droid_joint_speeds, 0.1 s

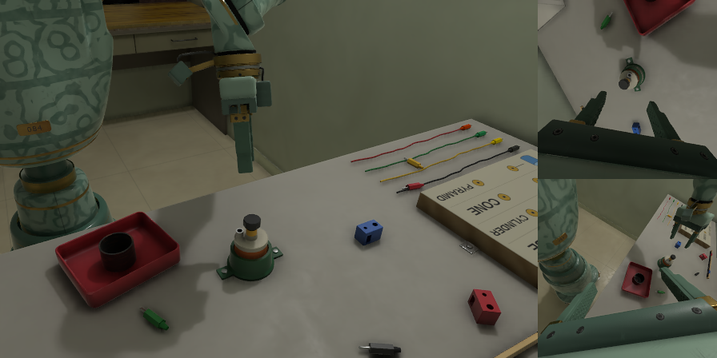R joints 68 36 -42 103 -106 108 -110, 435 -84 294, -19 72 -66, 72 56 41, 110. L joints 100 51 -98 99 -124 82 -94, 559 265 181, 33 -6 -94, -81 50 -32, 70. Torso joints 366. Base. Camera 1016 7 484, -70 46 -54, 52 85 5

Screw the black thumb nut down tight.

done
